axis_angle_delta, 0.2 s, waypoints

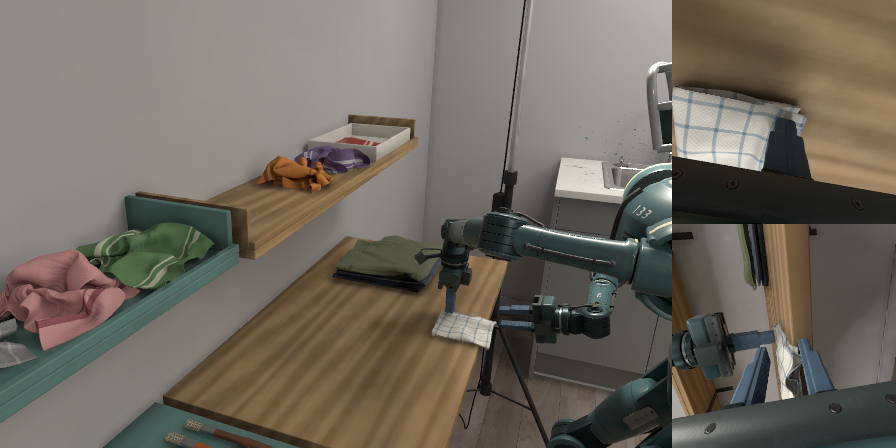R 361 -89 818, 98 -4 -18, -19 -13 -97, 33. L 496 -62 827, 0 -1 -100, 0 -100 1, 0. Base. Camera 242 1232 1509, 38 -86 -33, -91 -41 1

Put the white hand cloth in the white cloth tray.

right position: 0.1 -0.2 -0.2; rotation: 0.70 -0.55 -0.46 0.4; gripper: 3.6
left position: 0.1 0.3 0.6; rotation: 0.43 -0.31 0.85 0.1; gripper: 0.4
base: -0.1 0.0 0.0
